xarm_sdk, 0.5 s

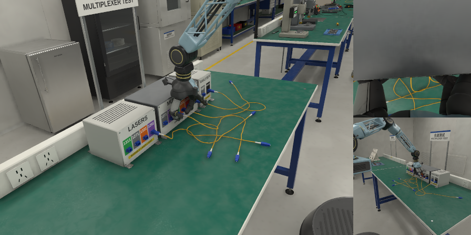R 849 25 58, 8 -9 -99, -33 -94 6, 25, tips 0 -24 158, 30 125 157, 0 24 159, -30 125 156. Camera 516 1005 585, 31 -83 -46, -95 -32 -7
arm.set_servo_cartesian([849.2, 24.8, 58.3, 176.6, -6.2, -19.0])
arm.set_gripper_position(142)
arm.move_thumb(0.0, -24.3, 158.0)
arm.move_index(30.3, 124.7, 156.8)
arm.move_middle(0.0, 24.3, 159.3)
arm.move_ring(-30.3, 125.2, 156.5)

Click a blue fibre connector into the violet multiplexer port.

arm.set_servo_cartesian([792.7, 13.3, 93.4, 184.3, -11.0, -33.0])
arm.set_gripper_position(129)
arm.move_thumb(0.0, -24.7, 157.4)
arm.move_index(30.3, 124.6, 156.9)
arm.move_middle(0.0, 22.4, 160.0)
arm.move_ring(-30.3, 125.6, 156.1)
